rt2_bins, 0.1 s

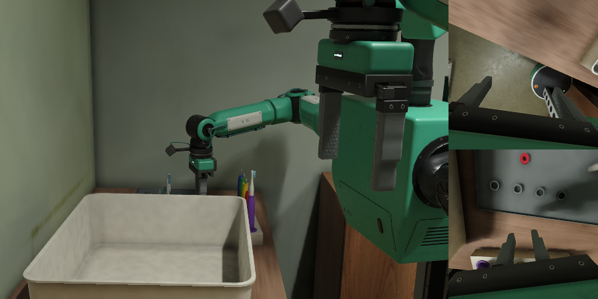R 385 -536 102, -1 0 -100, 9 -100 0, 29. L 432 488 473, 0 0 -100, 0 -100 0, 110. Base. Camera 685 968 606, -23 -95 -23, -97 23 2

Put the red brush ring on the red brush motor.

0 146 126 122 128 128 135 188 128 128 128 128 128 128 0 128 128 128
